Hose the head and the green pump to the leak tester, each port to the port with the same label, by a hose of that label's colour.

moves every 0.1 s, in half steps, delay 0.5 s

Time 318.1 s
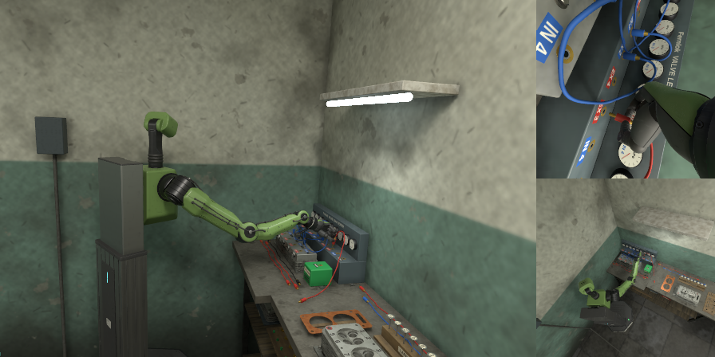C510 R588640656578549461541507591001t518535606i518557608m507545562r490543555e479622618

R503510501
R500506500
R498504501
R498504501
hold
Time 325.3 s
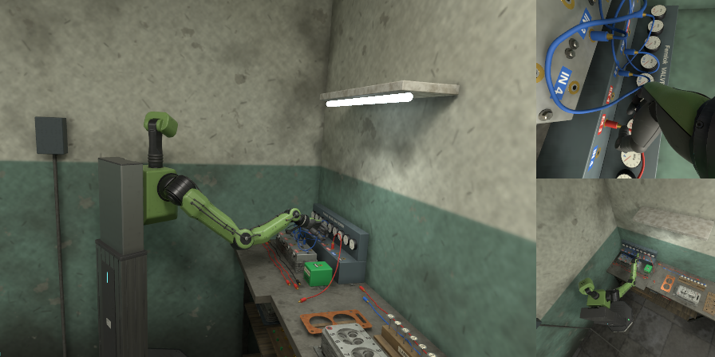C510 R573638658572558462545502589014t517526606i517568607m506543574r490541566e474630613

R515498374526556496500
R515504376525558497500
R507516381522560502500
R494524386519562503500
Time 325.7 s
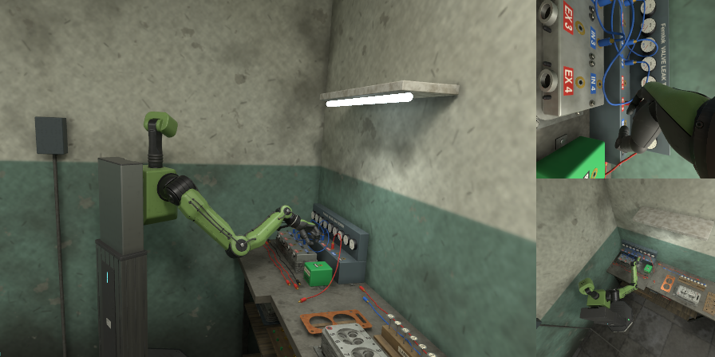C510 R560643640550573454570496571014t517526606i517567607m506543574r490541566e471633598

R481528393516564507500
R476530400511564506500
R470532407509564505500
R465532411506564504500
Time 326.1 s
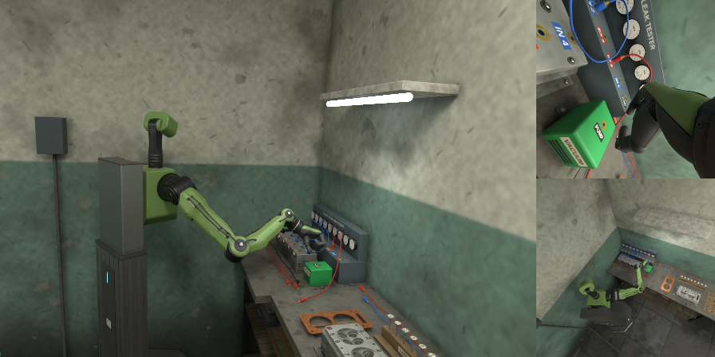C510 R562644615532581451592485536014t517526606i517567607m506543574r490541566e472627581

R461532417506564504500
R458536422504564505500
R457544429502564506500
R457550440503562507500
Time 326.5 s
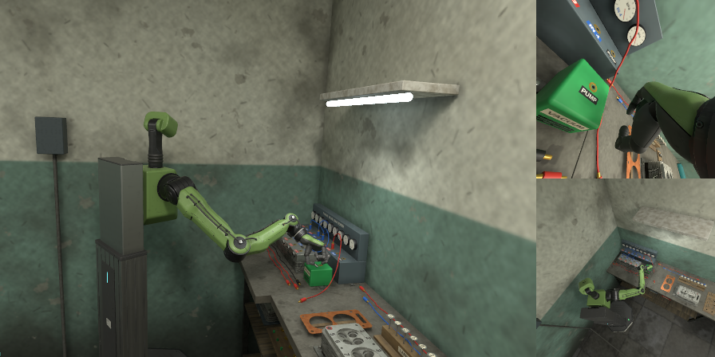C510 R556651595506587451599488491014t517526606i517567607m506543574r490541566e472624575

R467548461504548509500
R480540482504530509500
R491524495
R496512500501504502500
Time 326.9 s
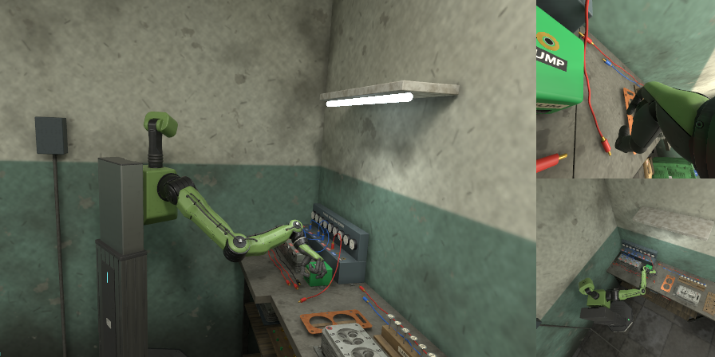C510 R547659579482588457585492448014t517526606i517567607m506543574r490541566e472623573

hold
hold
hold
hold
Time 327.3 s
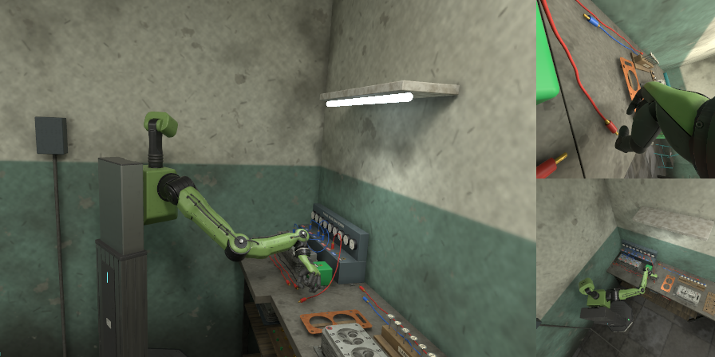C510 R542667574467588465570498428014t517526606i517567607m506543574r490541566e473624577

R499512498502502499500
R499528498502504499500
R497540499504502500500
R498540501
R498530501502500499500
R499516498
